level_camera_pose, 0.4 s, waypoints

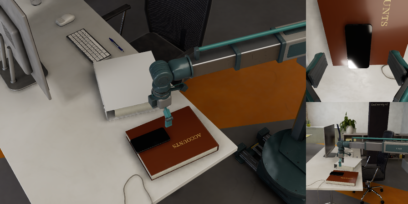R -1 1216 1023, 0 100 0, 46 0 -89, 96. Base. Camera 2112, -2 74 67, 100 3 0
R500804506500600500546500411096 B500500500

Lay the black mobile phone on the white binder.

R488826499500600500543500410096
